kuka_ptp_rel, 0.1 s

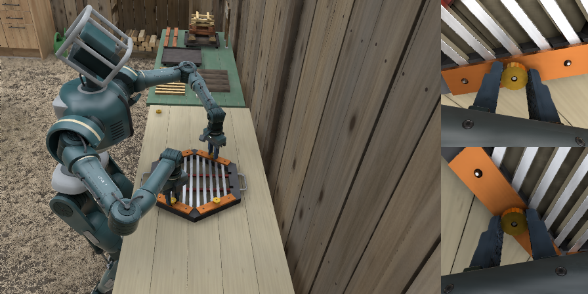R joints 71 42 -84 124 -105 92 123, 350 -131 51, 0 0 -100, 68 74 0, 28. L joints 91 43 -104 100 88 -76 -77, 464 191 50, 0 0 -100, -72 70 0, 28. Torso joints 376. Base. Camera 584 -1095 1037, -6 81 -59, 99 12 7

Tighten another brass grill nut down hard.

R: PTP_REL {A1 0.23, A2 0.01, A3 -0.01, A4 0.01, A5 0.25, A6 0.03, A7 0.24}
R: GRIP(0.0)
L: PTP_REL {A1 0.67, A2 -0.20, A3 -0.69, A4 -0.20, A5 0.66, A6 0.33, A7 -8.48}
L: GRIP(0.4)
SET_torso({t1 -1.3})
